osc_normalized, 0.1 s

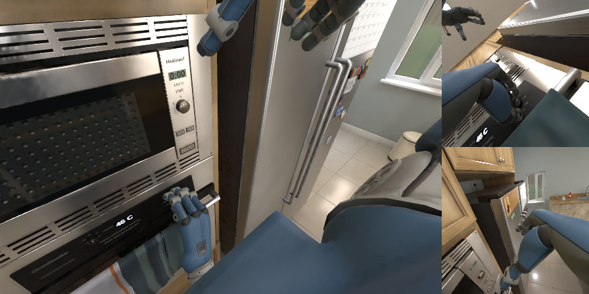R 309 -329 1627, 66 -8 -75, -3 -100 9, 154, tips 26 -17 196, 37 167 199, 7 168 200, -22 168 194. L 511 -216 1078, 100 2 -2, -2 33 -95, 50, tips 26 -37 198, 37 -113 200, 7 -113 200, -22 -113 194. Camera 81 -61 1668, 60 -50 -62, -64 -77 0

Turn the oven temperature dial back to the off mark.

[0.000, 0.000, 0.000, 0.000, 0.000, 0.000, -1.00, 0.000, 0.000, 0.000, 0.000, 0.000, 0.000, 0.000, 0.000, 0.000, 0.000, 0.000, 0.000, -0.005, 0.002, 0.001, 0.238, 0.009, -0.005, 0.35, 0.000, 0.000, 0.000, 0.000, 0.000, 0.000, 0.000, 0.000, 0.000, 0.000, 0.000, 0.000]
